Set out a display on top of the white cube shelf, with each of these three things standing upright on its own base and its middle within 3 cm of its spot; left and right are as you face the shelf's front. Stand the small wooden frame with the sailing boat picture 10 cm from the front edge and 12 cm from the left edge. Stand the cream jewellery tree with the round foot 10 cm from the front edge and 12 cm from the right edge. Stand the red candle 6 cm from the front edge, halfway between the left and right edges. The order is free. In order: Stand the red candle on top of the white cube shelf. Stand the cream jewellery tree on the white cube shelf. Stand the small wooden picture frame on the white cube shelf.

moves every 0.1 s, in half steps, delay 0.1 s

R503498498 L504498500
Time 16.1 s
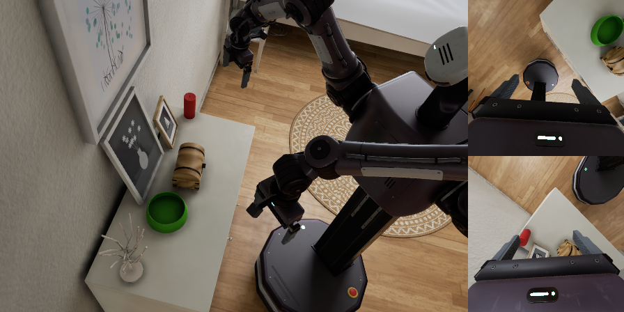C553 R534727502500600500553500415110e563612444 L554709353500600500447500585110e629609334

hold
R502498499502498499500
R502498499504492500500
R502498496506488499500 L502500499
R501498495507484496500
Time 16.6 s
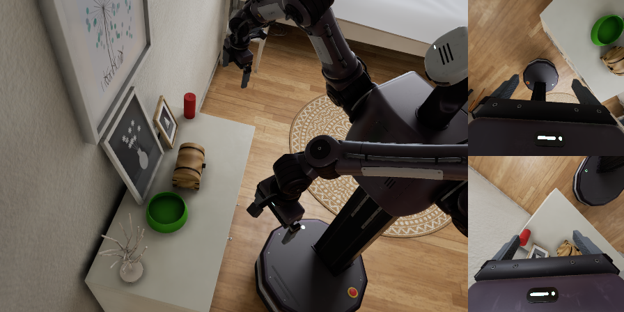C553 R534727502501600501555501417110e563613443 L554709353500600500447500585110e629609334

R501500495509478495500
R502502492510474494500
R503504489512470493500e478524450
R503506489513464490500e474532444
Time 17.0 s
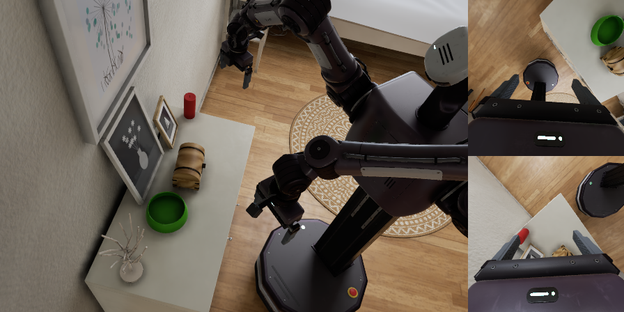C553 R534728501504600508568504427110e560615436 L554709353500600500447500585110e629610334

R504508491514460489500e475536443
R502512496515456486500e475540443
R502514508515452486500e471550447
R497514523516448488500e468558454
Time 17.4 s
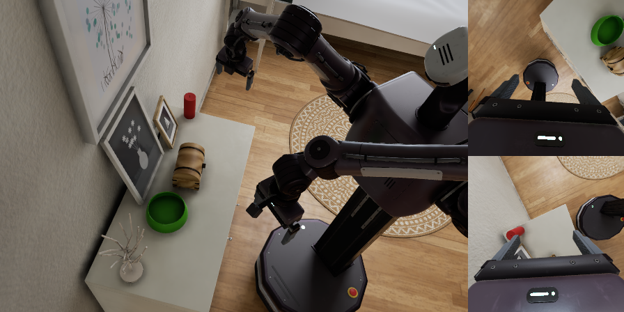C553 R534730499508597521587503451110e555622424 L554709353500600500447500585110e629610334

R491510540519444489500e466564462
R486506555522440490500e463570473
R482500564523436489500e465576479
R479494566524432486500e466584485
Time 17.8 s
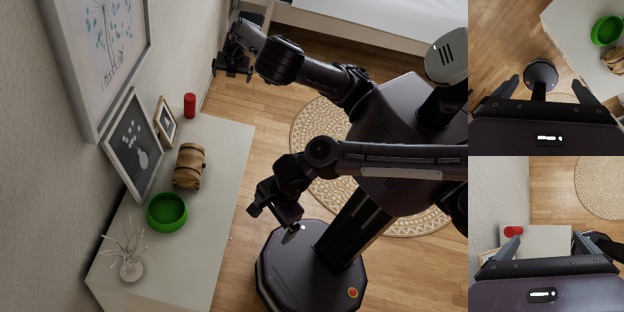C553 R531733508504593538600499492110e548636415 L554709353500600500447500585110e629609334

R475490564526428480500e469592486
R471488561528426477500e473594490
R470486555530424473500e480596493
R468484549531422470500e485602495
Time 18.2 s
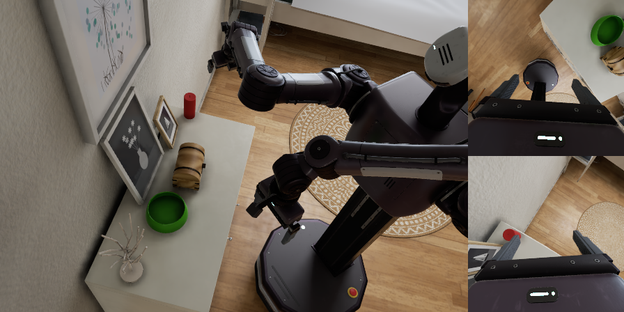C553 R525731522492584554588481542110e541655412 L554709353500600500447500585110e629610334

R464484542534420466500e490602499
R461484532535418461500e499604503
R459486522536418458500e506604510
R460492514535418456500e511602514
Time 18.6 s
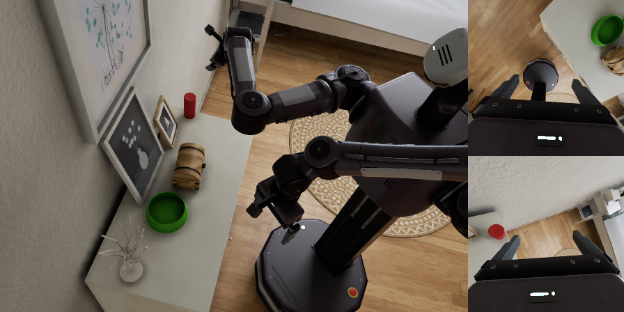C553 R517728531477573564541448575110e539678413 L554709353500600500447500585110e629610334

R459498505536420455500e519600517
R461502497536422455500e526598520
R463510489535422454500e530594524
R467516483535422454500e535588528
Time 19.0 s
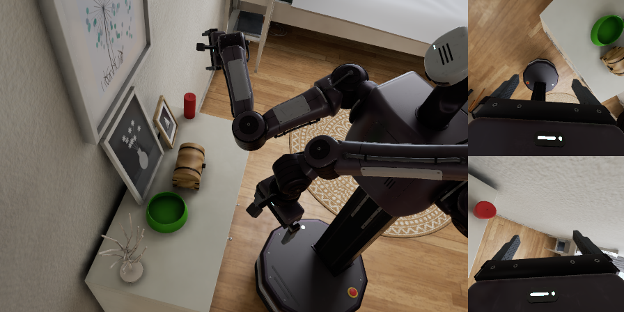C553 R507728533461566564474425561110e543700416 L554709353500600500447500585110e629609334

R472522477534424455500e538580529
R478530471532428456500e543574530
R483536468528430458500e545568534
R490540467527432459500e546562535
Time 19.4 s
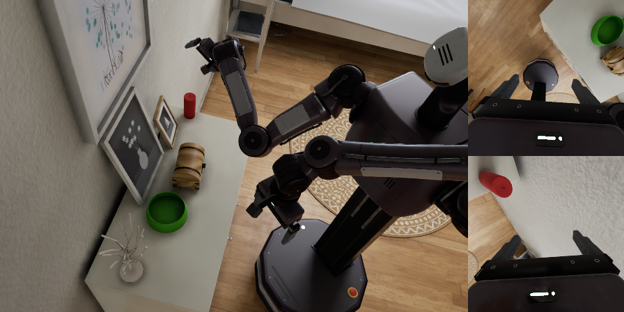C553 R500733528450567555425434512110e551718422 L554709353500600500447500585110e629610334

R495542468526434461500e546554535
R500542468523438463500e544546535
R505542469520444467500e543540533
R510542469518446471500e542536531
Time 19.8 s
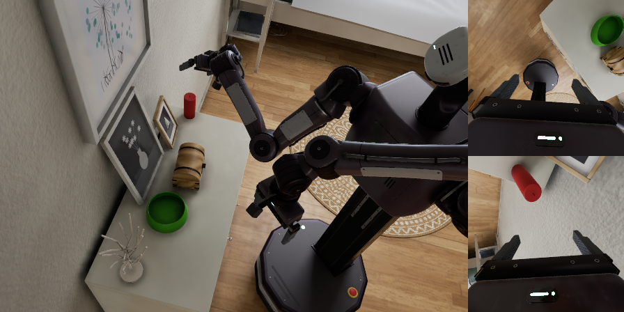C553 R498743521447573542416463460110e562731430 L554709353500600500447500585110e629609334

R513540471514450473500e539530531
R515538475511456475500e534524531
R516536476510462478500e531518526
R517530481508466482500e528516520
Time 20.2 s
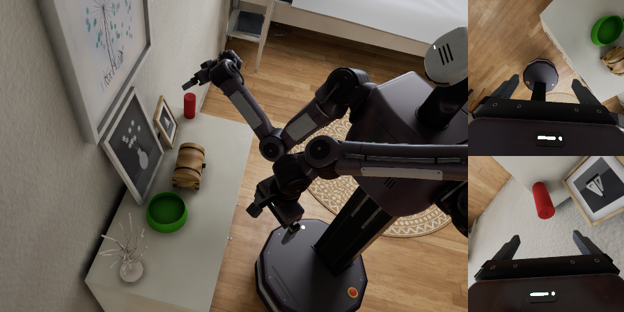C553 R500753515449580531433486427110e571738437 L554709353500600500447500585110e629609334

R516526484505470485500e525512518
R515520486505476488500e518510515
R512516488504482491500
R509510492501488495500
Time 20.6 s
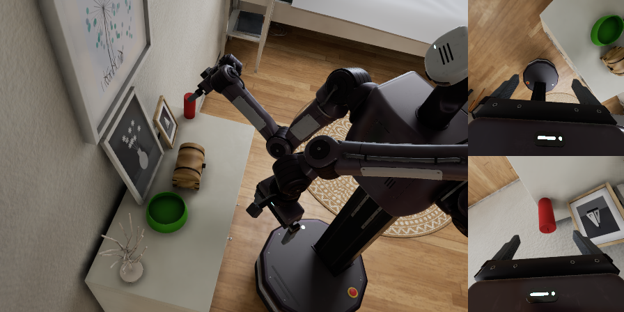C553 R503759511453585525450498413110e577741441 L554709353500600500447500585110e629609334

R507504496501494497500
hold
hold
R502498499500500500500
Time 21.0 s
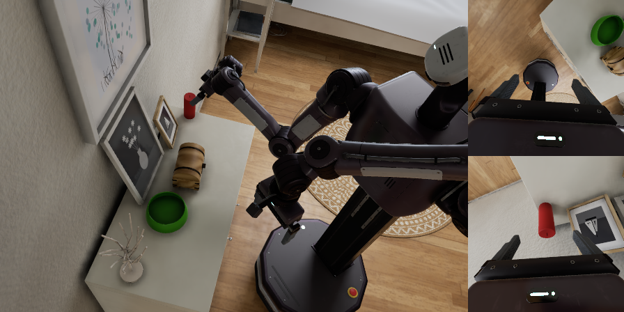C553 R504761510454586523455500411110e579742443 L554709353500600500447500585110e629609334

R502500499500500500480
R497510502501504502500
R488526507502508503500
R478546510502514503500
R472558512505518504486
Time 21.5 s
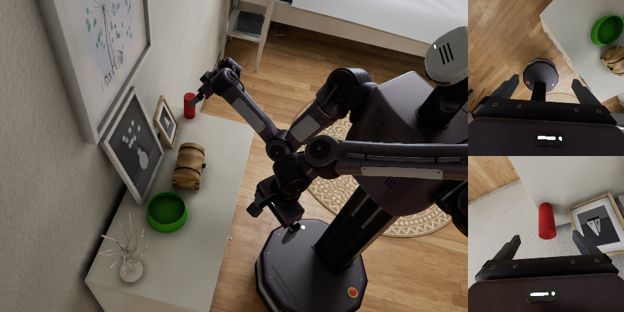C553 R502764511454585524453500412101e575740435 L554709353500600500447500585110e629609334

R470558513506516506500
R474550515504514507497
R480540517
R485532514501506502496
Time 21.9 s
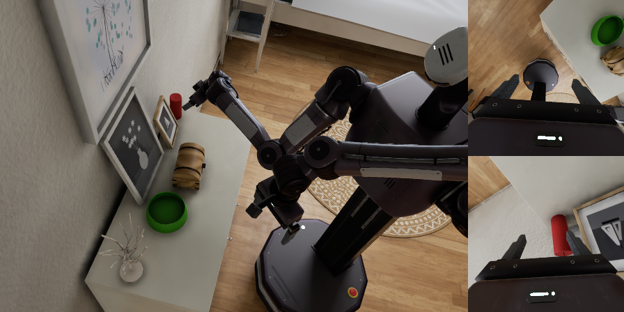C553 R496777514454583532443500418084e567733424 L554709353500600500447500585110e629609334

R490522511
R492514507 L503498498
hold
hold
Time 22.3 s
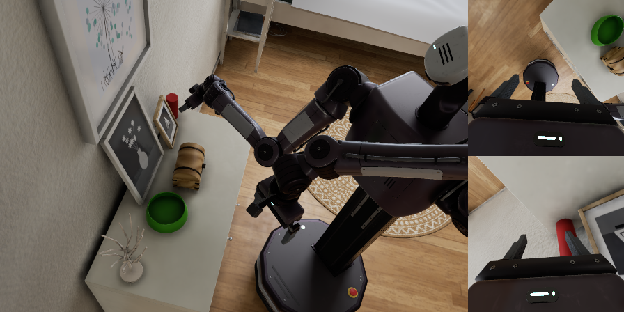C553 R492783517455583533441500419080e565732425 L554709353500600500447500585110e629609334

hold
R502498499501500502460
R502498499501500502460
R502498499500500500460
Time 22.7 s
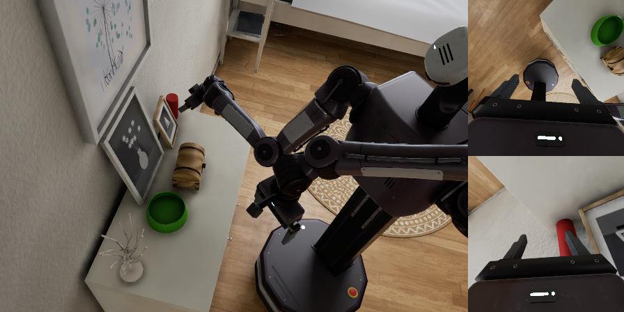C553 R492783517454583533441500419080e565732425 L554709353500600500447500585110e629609334

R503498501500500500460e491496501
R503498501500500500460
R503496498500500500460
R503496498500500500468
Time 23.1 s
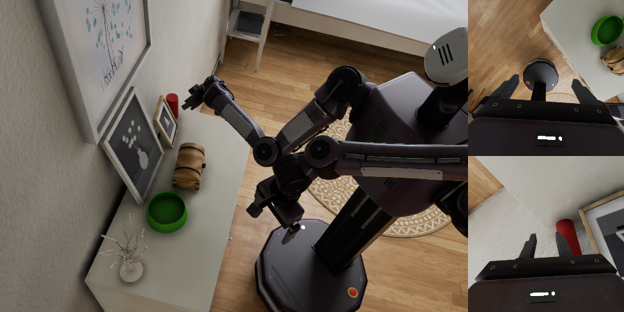C553 R492783517454583533441500419032e564731424 L554709353500600500447500585110e629610334

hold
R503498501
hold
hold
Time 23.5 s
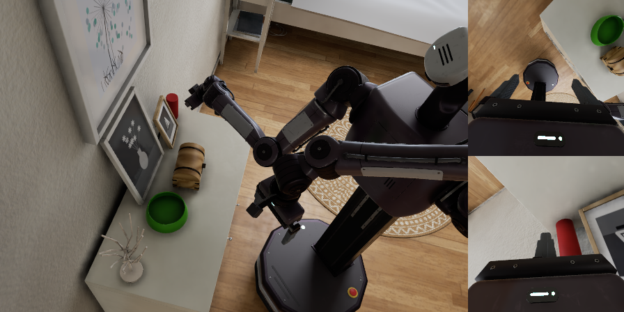C553 R492783517455583533441500419000e564731424 L554709353500600500447500585110e629610334

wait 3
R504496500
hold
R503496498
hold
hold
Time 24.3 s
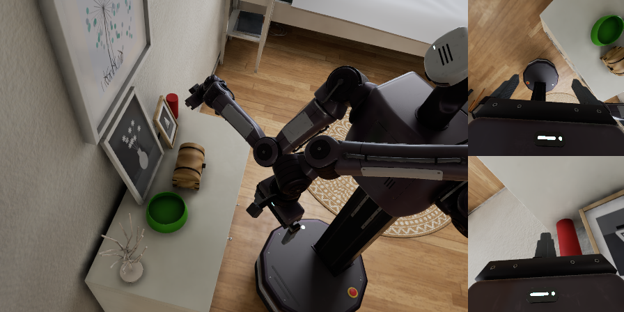C553 R493783517455583533441500419000e564731424 L554709353500600500447500585110e629610334

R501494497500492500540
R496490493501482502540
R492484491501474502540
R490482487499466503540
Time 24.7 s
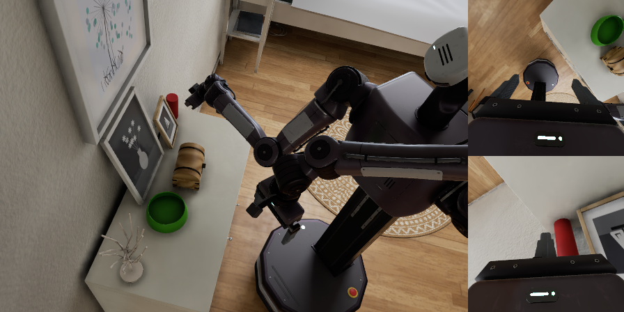C553 R492782515451582529448500414000e565732425 L554709353500600500447500585110e629610334

R489480486499464503540
R491482484501464502540
R491482484501466502529
R493484488501468502500
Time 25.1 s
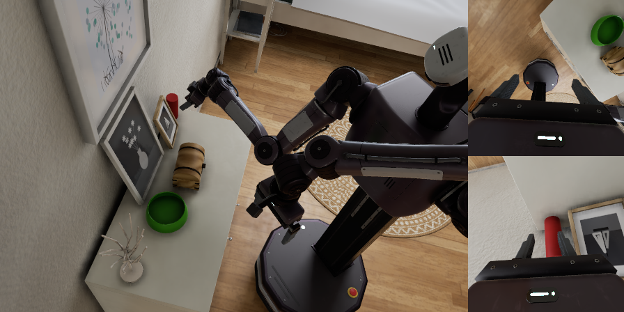C553 R489777512444582514476500403062e565733428 L554709353500600500447500585110e629610334

R494486490499476503500
R496490493499484503500
hold
hold
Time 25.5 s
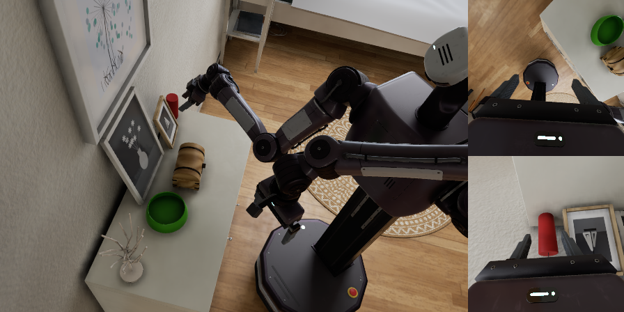C553 R487776511442581506489500401062e564733430 L554709353500600500447500585110e629610334

hold
R490500499500500500500
R475504501
R467506503500498500500
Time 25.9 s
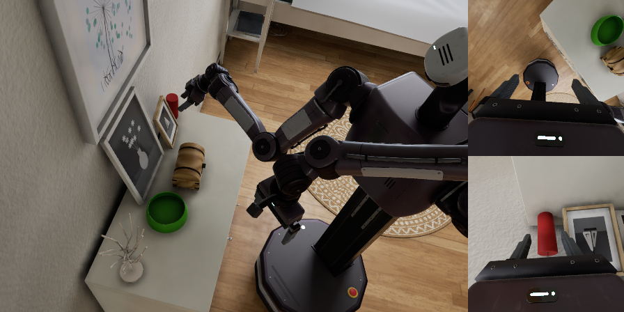C553 R485776511442581506489500401062e564732430 L554709353500600500447500585110e629610334

R464506502
R467504503
R473502502
R482500501
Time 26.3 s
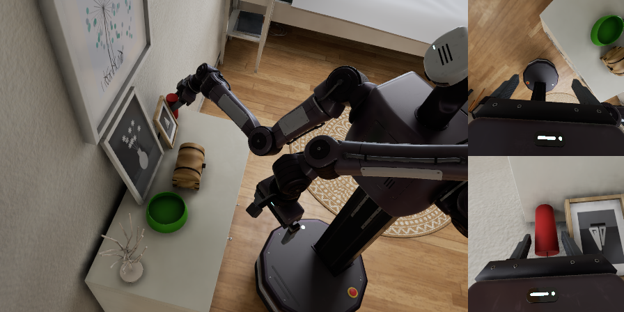C553 R477778512442581505490500400062e561730434 L554709353500600500447500585110e629610334

R489498502
R496498500
hold
hold
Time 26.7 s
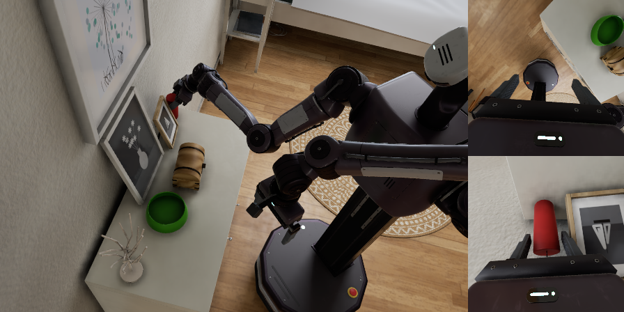C553 R475778512442581506490500400062e559729436 L554709353500600500447500585110e629610334

R503498498500500500460
R503498498500500500460
R503498498500500500460
R502498499500500500460
R502498499500500500490
R503498501501500502490
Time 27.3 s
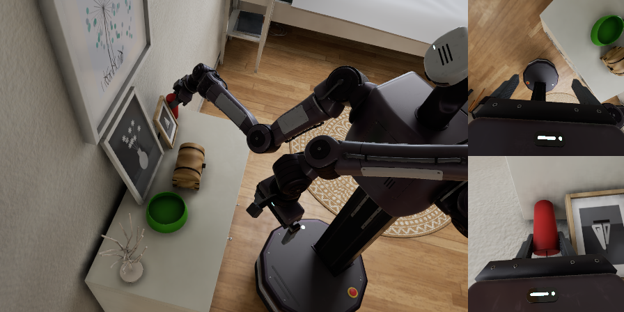C553 R475778512442581506490500400048e559729436 L554709353500600500447500585110e629610334

R503498501501500502490
hold
hold
hold
R502498499
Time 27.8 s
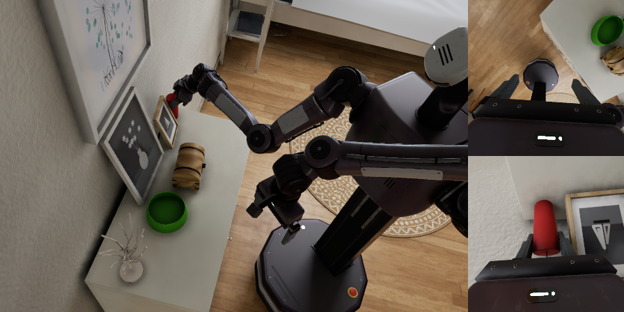C553 R475778512442581506490500400047e559729436 L554709353500600500447500585110e629610334

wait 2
R508480502
R517458506
R533434513500504500500
R552420518500506500500
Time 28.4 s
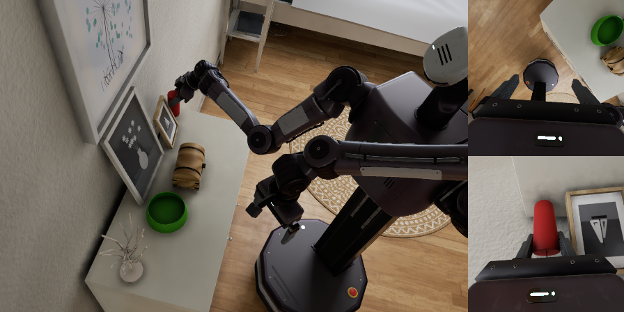C553 R478771513442581507489500401047e561731436 L554709353501600500447500585110e629610334

R569416519500508500500
R580420518500510500500
R586424508500516500500
R589434494500520500500
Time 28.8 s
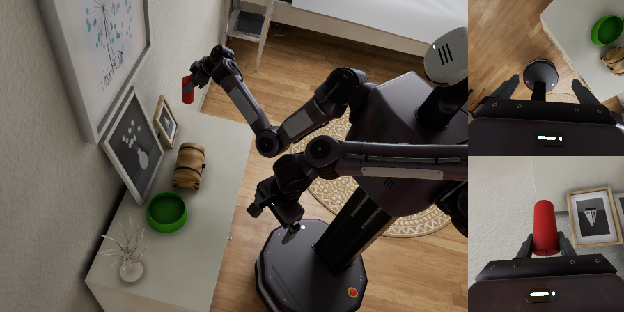C553 R495754516443581512480501402047e571738439 L554709353500600500447500585110e629610334

R589452471500524500500
R588468448498526501500
R578488428498526501500e625532508
R567504417500524500500e638522521
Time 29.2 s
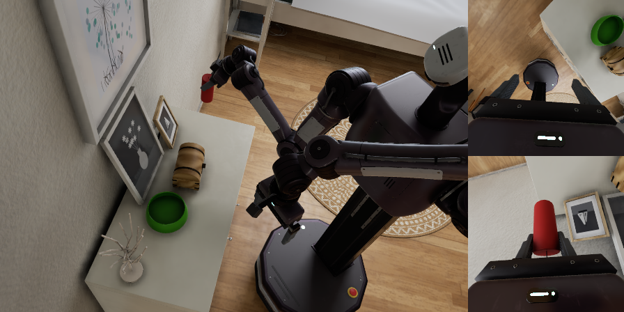C553 R511747508445581521465500406047e587745440 L554709353501600500447500585110e629610334

R553520409500522500500e640508533
R544528405500518500500e634492554
R537534402500512500500e616478583
R533536402498508501500
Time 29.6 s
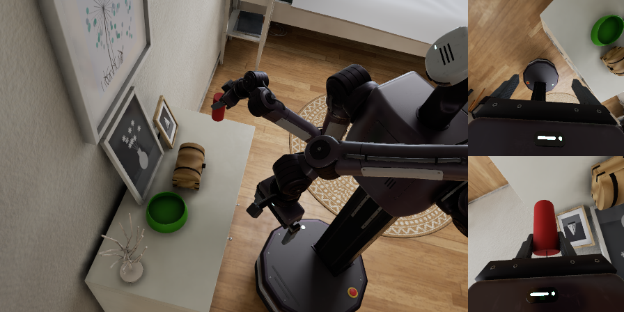C553 R521752488449581529451501413047e618747448 L554709353500600500447500585110e629609334

R527538403
R520540404500498500500
R514542401499492498500
R509542397499486498500e415436612
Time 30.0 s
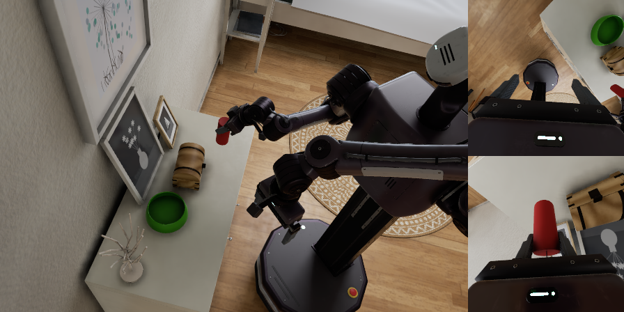C553 R526761467449581530450500413047e628735478 L554709353500600500447500585110e628610334

R503536394500484500500e389436591
R501526395500484500500e366438565
R501518395500486500500e354448528
R502510397498488501500e362464495
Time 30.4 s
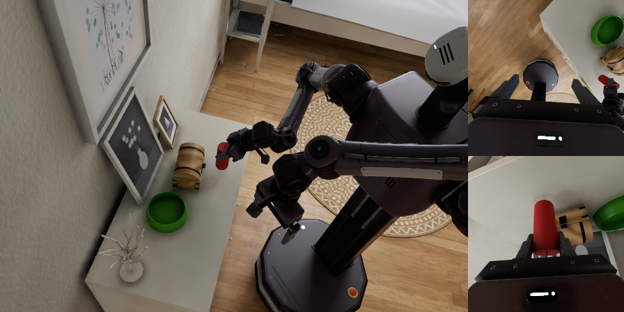C553 R526769445446581524460500408047e603719500 L554709353500600500447500585110e628610334

R503506406500490500500
R504506416500494500500
R504510428498496501500
R503514438498496501500
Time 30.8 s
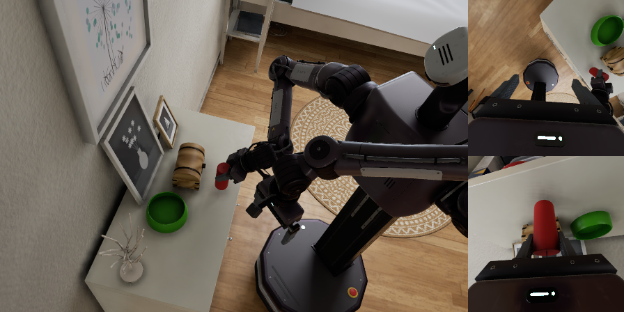C553 R526771426445581521465501406047e577713497 L554709353500600500447500585110e629610334

R504518451
R503522466
R502522480
R504518491
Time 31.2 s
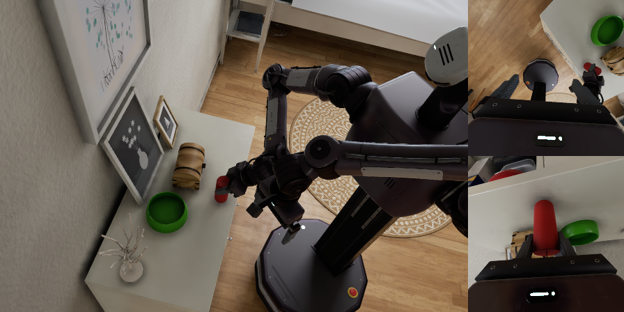C553 R526776417445581520467500406047e572717490 L554709353500600500447500585110e629610334

R504508495
R503502498
hold
hold
R502498499500500500533
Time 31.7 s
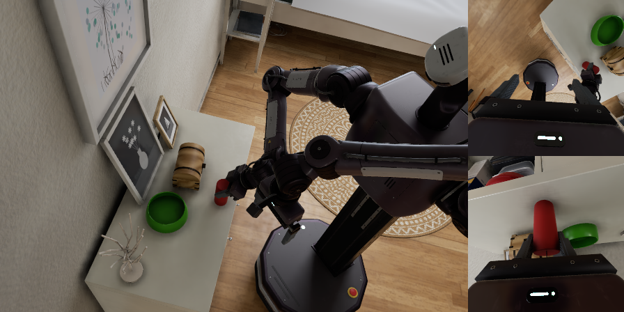C553 R526779416445581519467500406047e572718489 L554709353500600500447500585110e629610334

hold
hold
hold
hold
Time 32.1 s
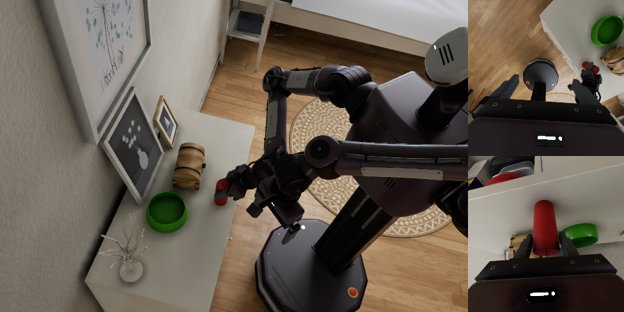C553 R526779416445581519467500406061e572718489 L554709353500600500447500585110e629610334

hold
R506494499
R514482496502498499500
R523466491502494499500
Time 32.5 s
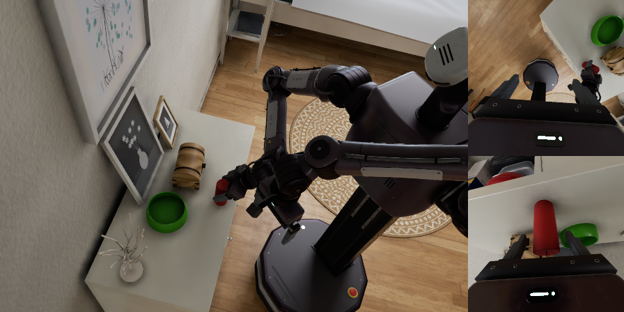C553 R527778416445581519467500406080e572718489 L554709353500600500447500585110e629610334

R527450487506486499500
R524440481511476498500
R515448477514470496500
R503460477514468496500
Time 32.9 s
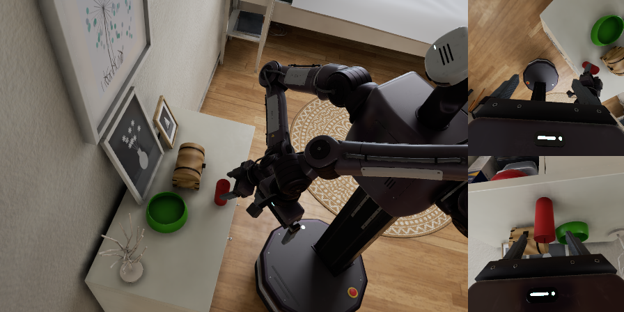C553 R531768413444581517477505403080e568713490 L554709353500600500447500585110e629610334

R491472477515466498500
R481482476516466500500
R473488474514468501500
R468494473515468503500
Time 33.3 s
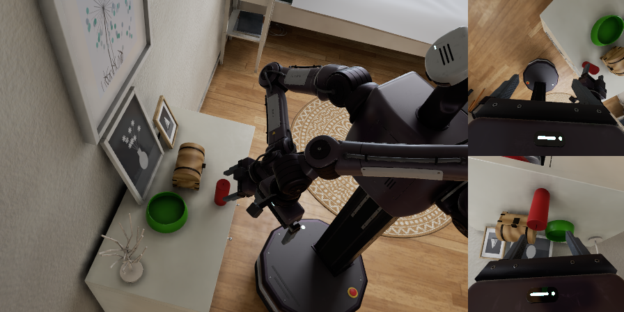C553 R529762408442580512503516401080e569715489 L554709353500600500447500585110e629610334

R465498472516466504500
R461502469517466506500
R461504469517468509500
R461504469517468509500
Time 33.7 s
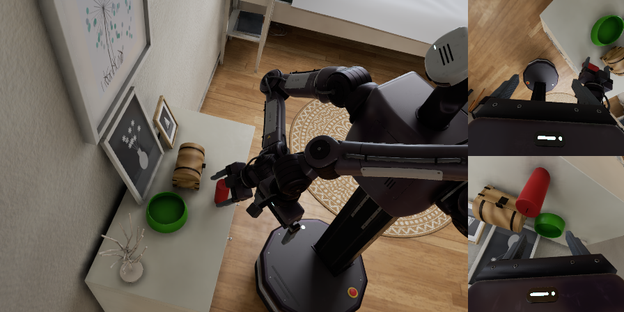C553 R521762402438578507527529408080e570720485 L554709353500600500447500585110e629610334

R463506468517470509500
R462508467518470510500
R464508466519470512500
R466508466519470512496
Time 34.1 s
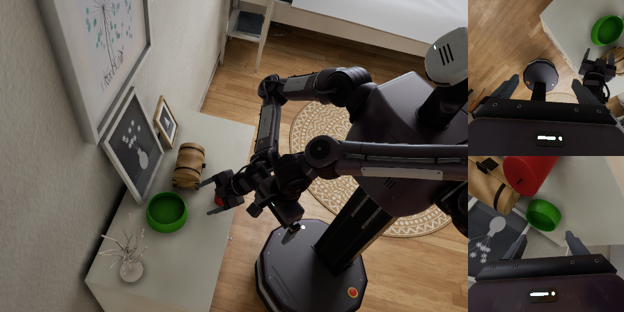C553 R511764395431573501544543422080e568722482 L554709353500600500447500585110e629610334

R467506468517470513500
R469506467518472515494
R471506466521472516500
R473506465521474516497
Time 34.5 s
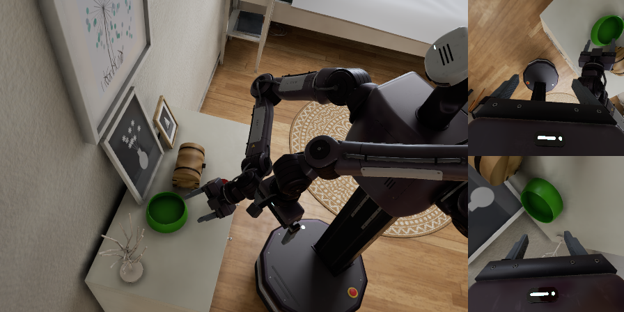C553 R503766388425566495555559440074e560717478 L554709353500600500447500585110e629610334

R477506465521474516500
R478504467519474517500
R481504467520476518500
R482502466523476519496
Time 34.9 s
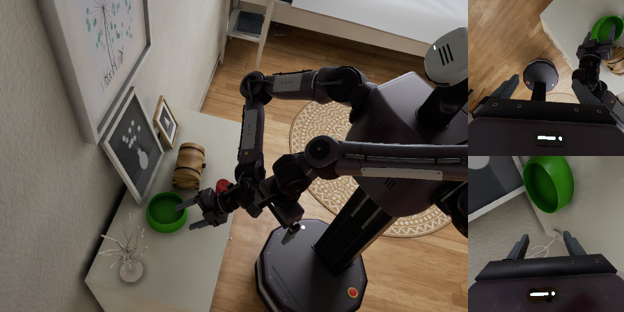C553 R496768380418556489556575465071e549709469 L554709353500600500447500585110e629609334

R482502466525478518500
R483502468525478518497
R486502469523478519500
R489502469523480519500
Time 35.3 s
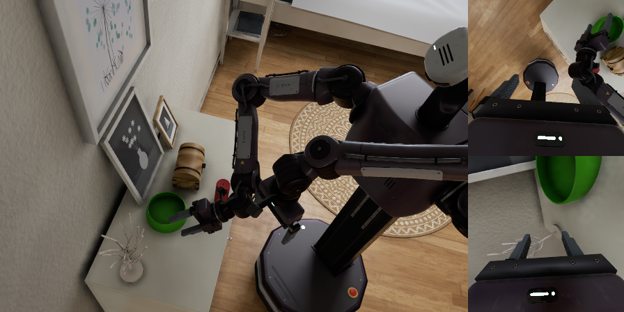C553 R492768373413548484550586486065e544705462 L554709353500600500447500585110e629609334

R489502469525482518500
R489502469526482520496
R490502471527482519500
R491502473527484519500
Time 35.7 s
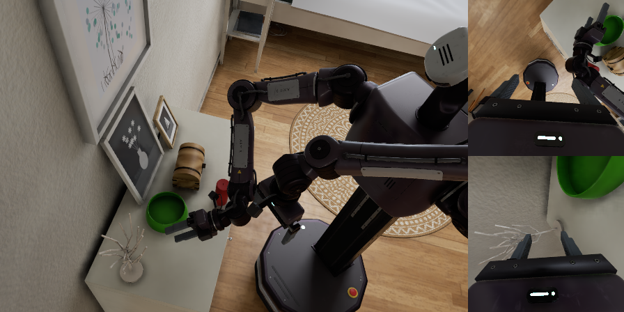C553 R489769366410538479537593509061e540702452 L554709353500600500447500585110e629609334

R492502475527484519500
R490502476527484519500
R491502477529486518500
R494502478531486517500
